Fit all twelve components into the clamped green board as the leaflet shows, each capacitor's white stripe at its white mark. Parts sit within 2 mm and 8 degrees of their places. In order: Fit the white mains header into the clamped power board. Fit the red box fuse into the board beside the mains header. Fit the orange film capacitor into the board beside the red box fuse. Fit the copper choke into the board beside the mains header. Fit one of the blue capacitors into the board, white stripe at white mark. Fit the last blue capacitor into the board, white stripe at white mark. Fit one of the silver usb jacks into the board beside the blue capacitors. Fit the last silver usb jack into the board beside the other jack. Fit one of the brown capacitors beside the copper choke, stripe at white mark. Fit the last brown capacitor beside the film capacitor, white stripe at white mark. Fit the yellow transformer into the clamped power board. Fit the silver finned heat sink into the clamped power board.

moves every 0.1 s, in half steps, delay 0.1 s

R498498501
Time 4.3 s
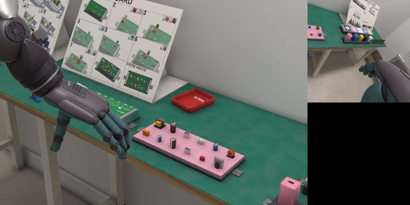C529 R473625428500600500600500501096t515488623i521606624m504606625r487607622l472604602e419497459

Rm500498500
Ri498500500m500481499r500489501l500498501
Ri496500500m500456485r500458494l502476507
Ri495500500m502444462r502436467l506446496
Ri496500500m502457456r503447447l507438468
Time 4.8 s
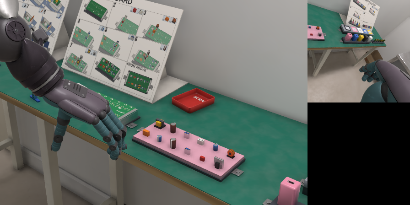C529 R473625428500600500600500501087t515488623i518605624m504574619r487580621l473591608e419497459

Rm502480467r502475452l504460454
Rl502486464
Rm500498493
Rt500501501i500498501m500500495r500500497l501501493
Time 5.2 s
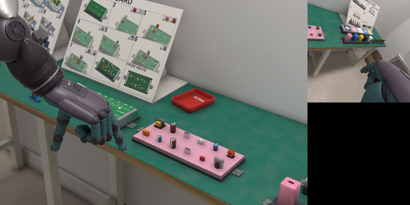C529 R473625428500600500600500501072t515488623i515605624m506543578r490540568l478538565e419497459

R500500504t500512501i500483501
R505502511500498500500i500484501
R513506525500492500500t500514501i500487500
R523510540500488500500i500489500
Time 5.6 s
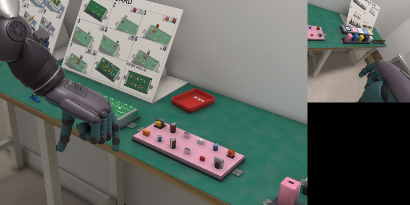C529 R473625429500600500600500502057t515495625i515591626m506543574r490540566l479539560e419497459

R535514559500484500500t500505498i500487500
R548520579500478500500t500509499i500487500
R559526595500474500500t500511500i500488500
R565530605500472500500t500512500i500488500
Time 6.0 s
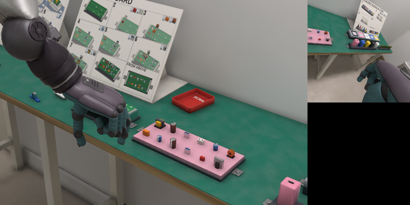C529 R480628439499600500599501512037t515508624i515576625m506543574r490540566l479539559e422498460

R567534609499470498500t500511500i500488500
R569538612499470498500t500510500i500495500
R569544612502470499500t500510500i500495500
R569550614502470499500t500510500
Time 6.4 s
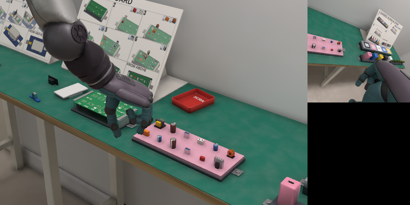C529 R492634457500600499596500528018t515521624i516565626m506543574r490540566l479539559e430502462

R569554612502470499500t500502500i500495499
R569558612499470498500t501513497i502484495m500500498r500500498l500500498
R569558612499470498500t500503499i500496499m500500501r500500501l500499500
R569560612499470498500t501515496i502488496m500500498r500500499l500500499
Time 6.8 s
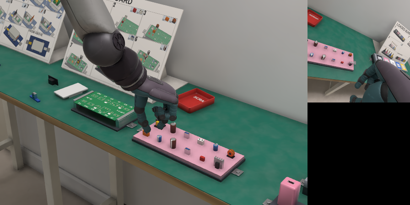C529 R502642473499600500590500543008t515528624i516559624m506543574r490540565l479539559e442510466

R569560612500470500500t499498502i498510503m500500501r500500501l500500501
R569560612502470499500t500504499i500499499m500500499r500501499l501500500
R569558612502470499500t499494502i498511503m500500502r500500501l501500501
R570556611501470497500m500500501
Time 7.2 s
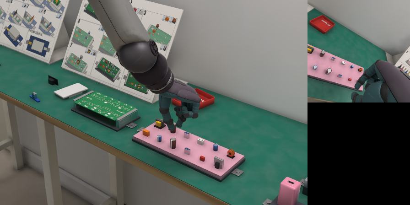C529 R514652492499600500582501558000t515535623i516557624m506543573r490540565l478539559e454522471

R566552607499472498500i499507502r500500501
R563550599499474498500t500498501
R553544586500476500500
R543540571500480500500
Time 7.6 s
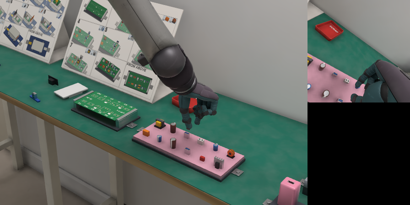C529 R527662512500600500570500572007t515531624i515562625m506544574r490540566l479539560e462534482

R530534550500486500500
R517530530501492497500
R508524514501496497500
R504518505
